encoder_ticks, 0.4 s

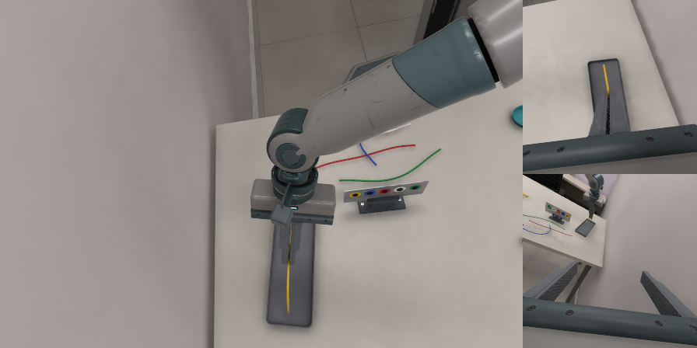R joints 41 27 -18 131 -108 79 -23, 556 -43 298, 38 83 -40, 90 -23 37, 128. L joints -56 118 26 88 -100 52 99, 626 669 95, 25 34 -91, 93 -35 12, 3. Torso joints 666. Camera 599 837 728, 5 -48 -87, -95 24 -18
2514,2360,1838,3541,820,2951,1783,128,1412,3391,2346,3048,913,2637,3178,3,666

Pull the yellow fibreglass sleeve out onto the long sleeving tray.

2513,2359,1837,3541,819,2950,1782,128,1388,3420,2297,3124,845,2590,3320,0,667
